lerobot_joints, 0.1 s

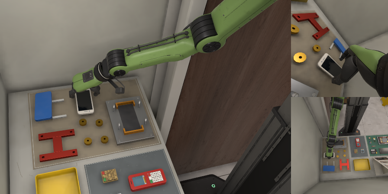R joints 15 18 51 -29 -3, 534 -389 866, -1 -32 -95, 100 -5 1, 45, tips 15 6 125, 15 88 126, 6 44 74, -10 40 66. Torso joints 945. Base. Camera 619 355 1706, -27 -61 -74, -95 28 11
{"j1.pos": 15.4, "j2.pos": 17.9, "j3.pos": 51.3, "j4.pos": -29.2, "j5.pos": -2.5, "grip.pos": 47, "thumb_x.pos": 14.8, "thumb_y.pos": 5.9, "thumb_z.pos": 124.7, "index_x.pos": 14.8, "index_y.pos": 88.1, "index_z.pos": 125.5, "middle_x.pos": 6.0, "middle_y.pos": 43.8, "middle_z.pos": 74.4, "ring_x.pos": -10.1, "ring_y.pos": 40.3, "ring_z.pos": 65.9, "t1.pos": 945.0, "forward.pos": 0.0, "left.pos": 0.0, "turn_left.pos": 0.0}

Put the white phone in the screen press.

{"j1.pos": 15.1, "j2.pos": 18.0, "j3.pos": 51.8, "j4.pos": -29.5, "j5.pos": -2.4, "grip.pos": 47, "thumb_x.pos": 15.3, "thumb_y.pos": 5.6, "thumb_z.pos": 124.9, "index_x.pos": 15.4, "index_y.pos": 88.4, "index_z.pos": 125.7, "middle_x.pos": 6.0, "middle_y.pos": 43.8, "middle_z.pos": 74.5, "ring_x.pos": -10.1, "ring_y.pos": 39.9, "ring_z.pos": 66.5, "t1.pos": 945.0, "forward.pos": 0.0, "left.pos": 0.0, "turn_left.pos": 0.0}
